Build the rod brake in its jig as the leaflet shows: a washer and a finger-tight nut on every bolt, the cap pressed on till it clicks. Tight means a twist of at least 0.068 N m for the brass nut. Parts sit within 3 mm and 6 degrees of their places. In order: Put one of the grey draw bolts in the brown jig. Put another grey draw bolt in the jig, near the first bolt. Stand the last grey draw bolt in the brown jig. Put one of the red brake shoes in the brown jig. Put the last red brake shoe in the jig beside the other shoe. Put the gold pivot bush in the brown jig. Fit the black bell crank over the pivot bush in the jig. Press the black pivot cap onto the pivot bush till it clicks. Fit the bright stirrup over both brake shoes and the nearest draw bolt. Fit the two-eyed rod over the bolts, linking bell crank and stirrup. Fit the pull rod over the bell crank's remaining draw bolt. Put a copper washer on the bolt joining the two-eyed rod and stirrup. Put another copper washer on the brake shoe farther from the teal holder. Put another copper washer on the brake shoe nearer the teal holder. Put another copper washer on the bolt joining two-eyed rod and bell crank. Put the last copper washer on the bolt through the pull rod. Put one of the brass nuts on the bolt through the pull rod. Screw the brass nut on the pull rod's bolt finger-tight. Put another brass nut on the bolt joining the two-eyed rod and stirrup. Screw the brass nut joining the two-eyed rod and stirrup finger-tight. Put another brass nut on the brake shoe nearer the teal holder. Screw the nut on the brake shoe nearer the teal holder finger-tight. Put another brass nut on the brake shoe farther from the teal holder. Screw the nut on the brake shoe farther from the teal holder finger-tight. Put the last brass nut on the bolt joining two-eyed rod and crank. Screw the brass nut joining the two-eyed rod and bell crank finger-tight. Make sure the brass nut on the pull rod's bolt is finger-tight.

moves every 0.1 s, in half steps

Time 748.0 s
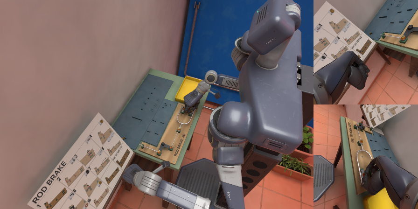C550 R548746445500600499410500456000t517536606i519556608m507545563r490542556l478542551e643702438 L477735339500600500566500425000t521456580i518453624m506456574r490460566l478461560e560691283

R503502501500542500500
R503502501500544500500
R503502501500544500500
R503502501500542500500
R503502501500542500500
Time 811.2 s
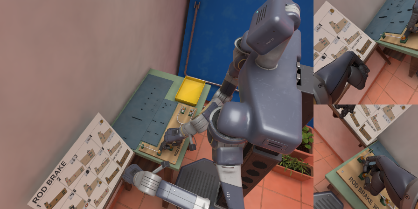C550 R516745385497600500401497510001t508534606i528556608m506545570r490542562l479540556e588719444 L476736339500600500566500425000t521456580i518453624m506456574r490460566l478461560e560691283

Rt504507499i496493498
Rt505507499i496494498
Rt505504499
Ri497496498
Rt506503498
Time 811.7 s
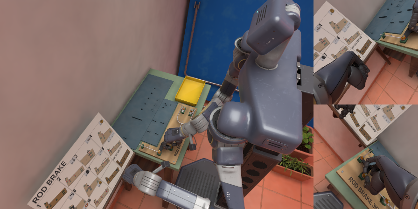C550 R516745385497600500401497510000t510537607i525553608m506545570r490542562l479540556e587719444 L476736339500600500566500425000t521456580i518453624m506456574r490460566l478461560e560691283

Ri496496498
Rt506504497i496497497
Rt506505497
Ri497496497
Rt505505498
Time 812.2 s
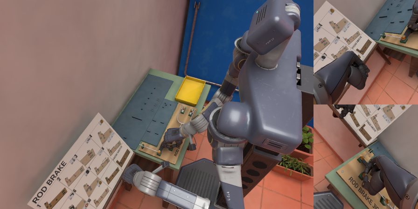C550 R516745385497600500401497510000t516535606i520556608m506545570r490542562l479540556e587719444 L476736339500600500566500425000t521456580i518453624m506456574r490460566l478461560e560691283

hold
Rt502499500i500502500
Rt501498500i500505500
Rt499497500
Rt496499500i503502500
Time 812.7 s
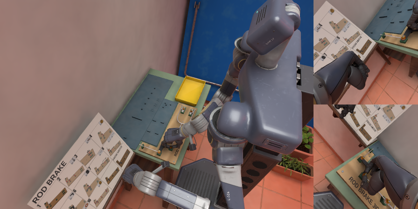C550 R516745385497600500401497510004t518533606i519560608m506545570r490542562l479540556e587719444 L476736339500600500566500425000t521456580i518453624m506456574r490460566l478461560e560691283

Rt492500500i507499500
Rt491502500i509496500
Rt493503500
R503500501t498504499i501495499
Rt503506499i497494498
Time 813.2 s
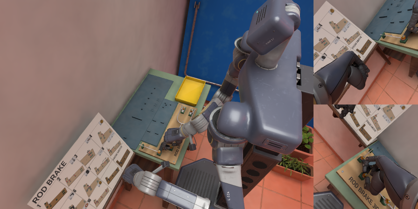C550 R516745385497600500401497510000t508535606i528556608m506545570r490542562l479540556e588719444 L476736339500600500566500425000t521456580i518453624m506456574r490460566l478461560e560691283

Rt505507498i495493497
Rt505504499i496495498
hold
Rt505504498i497496498
Rt505504498
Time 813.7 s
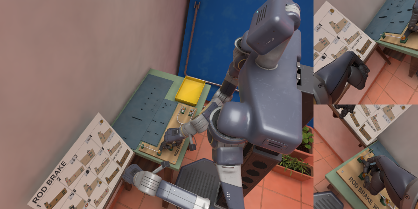C550 R516745385497600500401497510000t511536607i524554608m506545570r490542562l479540556e588719444 L476736339500600500566500425000t521456580i518453624m506456574r490460566l478461560e560691283

Rt506504497i497496497
Rt506504497i497496497
Rt506505497i497496497
hold
Rt504505498
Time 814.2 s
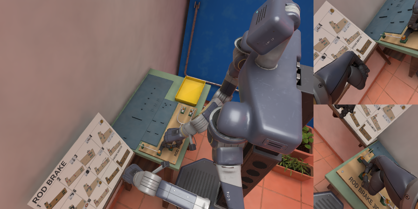C550 R516745385497600500401497510000t517535606i519556608m506545570r490542562l479540556e588719444 L476736339500600500566500425000t521456580i518453624m506456574r490460566l478461560e560691283

Rt502499500i500501500
Rt501498500i499504500
Ri499505500
Rt498499499i502503499
Rt494500500i506500500
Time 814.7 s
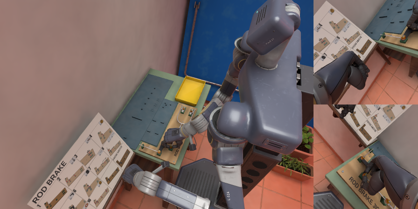C550 R516746385497600500401497510004t518533606i519560608m506545570r490542562l479540556e588719444 L476736339500600500566500425000t521456580i518453624m506456574r490460566l478461560e560691283

Rt491501500i509497500
Rt491502500
Rt496503500i503496500
Rt501505499i498494498
Rt505507499i496492498
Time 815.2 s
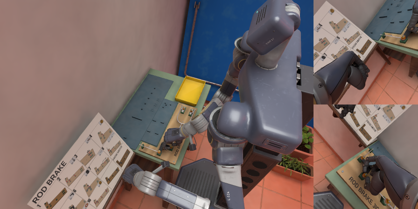C550 R516745385497600500401497510000t509536606i527555608m506545570r490542562l479540556e588719444 L476736339500600500566500425000t521456580i518453624m506456574r490460566l478461560e560691283

Rt505505499i496494498
hold
Rt505504498
Rt505504498i497496497
Rt506504497i497497497
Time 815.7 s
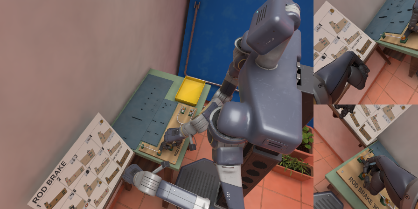C550 R516745385497600500401497510000t511536607i524554609m506545570r490542562l479540556e587719444 L476736339500600500566500425000t521456580i518453624m506456574r490460566l478461560e560691283

Rt506504497i496497497
Rt506505497
Rt505505498i497496498
Rt504505498
Rt502500500i499500500
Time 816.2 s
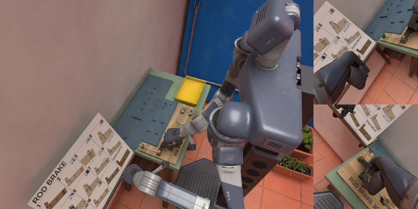C550 R516745385497600500401497510000t517535606i519556609m506545570r490542562l479540556e588719444 L476736339500600500566500425000t521456580i518453624m506456574r490460566l478461560e560691283

Rt502499499i500503499
Rt501498499i499505499
Rt499498499i500504499
Rt495499500i504501500
Rt492501500i508498500
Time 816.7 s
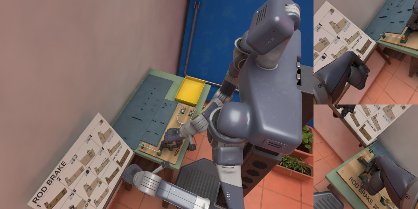C550 R516746385497600500401497510005t517533606i519560608m506545570r490542562l479540556e588719444 L476736339500600500566500425000t521456580i518453624m506456574r490460566l478461560e560691283

Rt491502500i509496500
Rt494503500i505496500
Rt499504500i500495499
Rt503506499i496493498
Rt505507499i496493498
